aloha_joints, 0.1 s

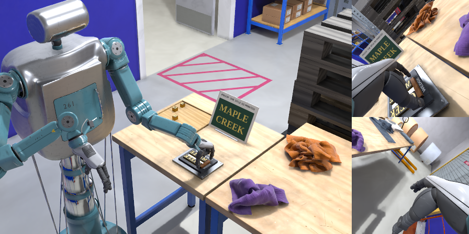R joints 60 42 -58 126 39 -97 65, 449 -164 279, 0 0 -100, 100 0 0, 96, tips 15 -12 123, 21 106 124, 4 106 125. L joints 21 6 1 79 -32 -96 83, 452 389 43, 0 0 -100, 0 -100 0, 46, tips 15 -5 124, 15 -88 125, 6 -44 73. Torso joints 450. Base. Camera 1453 -781 1274, -60 59 -54, 71 71 -1
[0.368, 0.106, 0.009, 1.385, -0.553, -1.670, 1.455, 0.48, 0.015, -0.005, 0.124, 0.015, -0.088, 0.125, 0.006, -0.044, 0.073, 1.042, 0.738, -1.011, 2.193, 0.687, -1.691, 1.139, 1.00, 0.015, -0.012, 0.123, 0.021, 0.106, 0.124, 0.004, 0.106, 0.125, 0.450, 0.000, 0.000, 0.000]

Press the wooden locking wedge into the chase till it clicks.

[0.358, 0.096, 0.016, 1.475, -0.546, -1.738, 1.413, 0.48, 0.015, -0.005, 0.124, 0.015, -0.088, 0.125, 0.006, -0.044, 0.074, 1.041, 0.739, -1.010, 2.194, 0.687, -1.691, 1.139, 1.00, 0.015, -0.012, 0.123, 0.021, 0.106, 0.124, 0.004, 0.106, 0.125, 0.450, 0.000, 0.000, 0.000]
